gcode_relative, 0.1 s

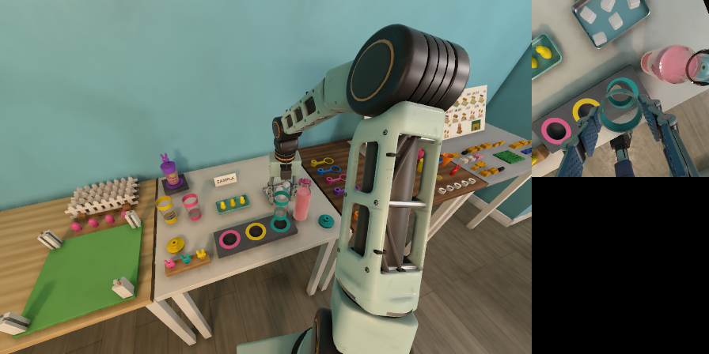R 516 -17 178, 2 0 -100, -9 -100 0, 58. Base. Camera 2 122 739, 74 -12 -66, -16 -99 0

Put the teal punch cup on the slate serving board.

G91 G1 X-1.9 Y0.5 Z-5.0 A0.0 B0.0 C0.5 S54.7
